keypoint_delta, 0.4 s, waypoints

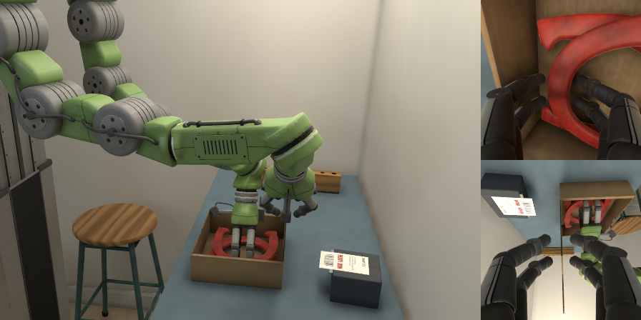R 109 403 839, 8 75 65, -99 -1 13, 25, tips 18 -21 146, 18 21 147, -18 21 147, -18 -21 147. L 23 636 985, -3 94 -34, 8 34 94, 42, tips 18 28 146, 18 -29 146, -18 -29 147, -18 29 146. Base. Camera 670, 1 35 94, 100 -3 0

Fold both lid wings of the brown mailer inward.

R500500500505500499496500500t500500500i500500500m500500500r500500500 L498440522508500496490494491t500500500i500500500m500500500r500500500 B500500500
